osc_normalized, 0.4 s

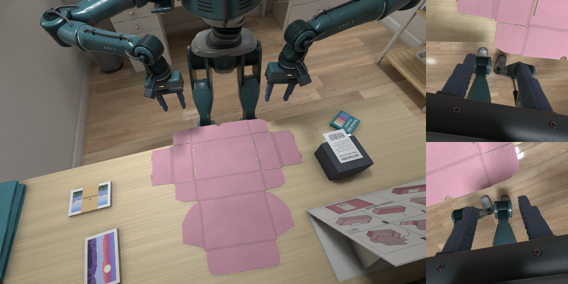R 364 -200 150, 9 10 -99, -1 -100 -10, 55. L 365 153 151, 8 -10 -99, 0 -99 10, 55. Base. Camera 843 -53 697, -51 -3 -86, 5 100 -7

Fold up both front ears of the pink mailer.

[0.000, 0.000, 0.000, 0.000, 0.000, 0.000, 0.01, 0.000, 0.000, 0.000, 0.000, 0.000, 0.000, 0.00, 0.144, -0.283, 0.121]
